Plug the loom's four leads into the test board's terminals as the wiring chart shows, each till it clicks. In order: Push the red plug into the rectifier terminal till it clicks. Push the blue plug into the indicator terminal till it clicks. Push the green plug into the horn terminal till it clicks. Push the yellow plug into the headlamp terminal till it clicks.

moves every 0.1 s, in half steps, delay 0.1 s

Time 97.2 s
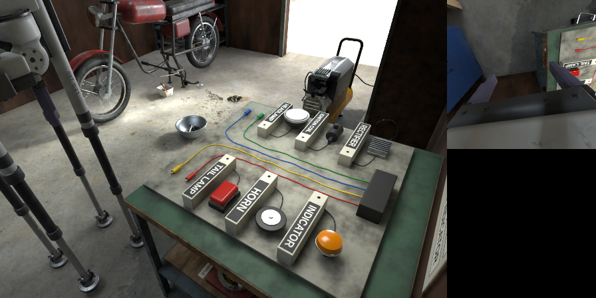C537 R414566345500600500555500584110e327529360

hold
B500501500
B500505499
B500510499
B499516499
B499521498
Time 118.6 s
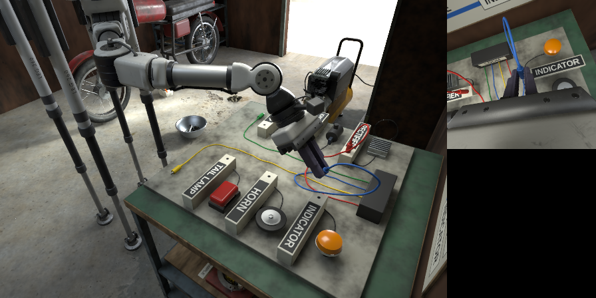C537 R549609361551575458436500423012e434564416

R501518496
hold
hold
hold
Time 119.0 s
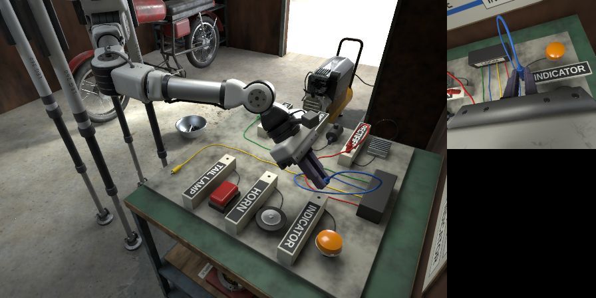C537 R550614360556571458440501420012e431567415

hold
R500502500
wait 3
R498500501497502497500
R498500501497506495500
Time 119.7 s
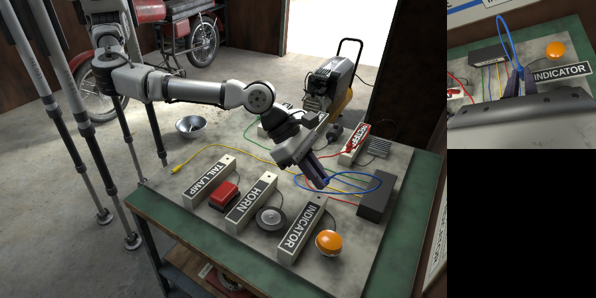C537 R550614360557571458440500420012e431568415

R498502501494512491500
R498502501491516490500
R496502501486520487500
R496500501484524486500
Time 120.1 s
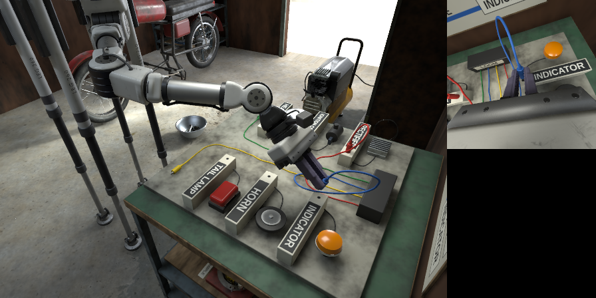C537 R549614360557565449433500426012e429569414

R497500503483526484500
R497500503481526484500
R498500501482526486500
R498500501484522488500
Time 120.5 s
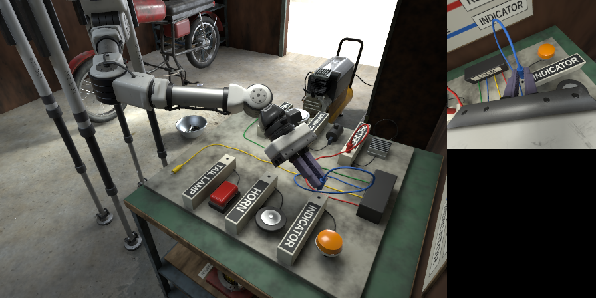C537 R548614360552551431420500440012e429575415

R498500501485518492500e516506506
R498500501488516493500e518484504
R498498501492510494500e515474500
R498500499495506497500
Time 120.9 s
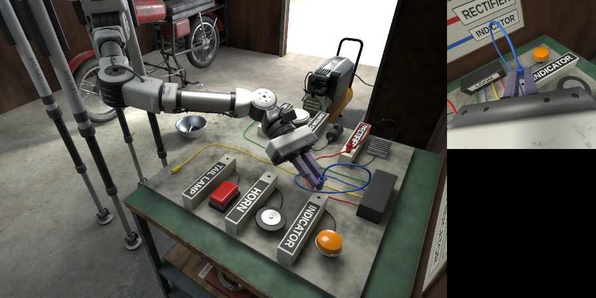C537 R548614360545540421413500450012e433574416

Re506488500
R500502500500502500500
hold
hold
